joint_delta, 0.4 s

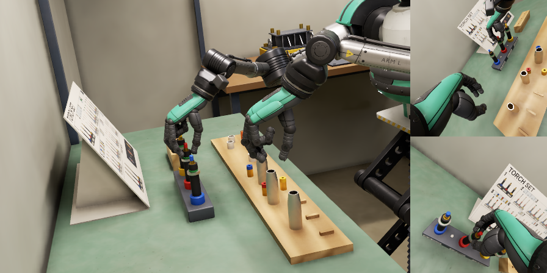R joints 78 12 -61 73 35 -81 53, 648 2 113, 3 5 -100, 100 -3 2, 17, tips 13 29 124, 24 61 126, 6 62 126, -10 43 56, -22 42 51. L joints 86 73 -66 106 90 -67 2, 522 287 179, 0 0 -100, -87 50 0, 23, tips 15 -27 124, 24 -66 126, 7 -65 126, -10 -40 66, -21 -39 59. Torso joints 251. Base. Camera 774 1106 519, -15 -93 -32, -97 20 -12

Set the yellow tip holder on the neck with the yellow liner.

R500500500500500500499512t500494500i500508500m500507500r500498504l500498503 L500500500500500500500499m500500500r500500500l500499499 B500500500
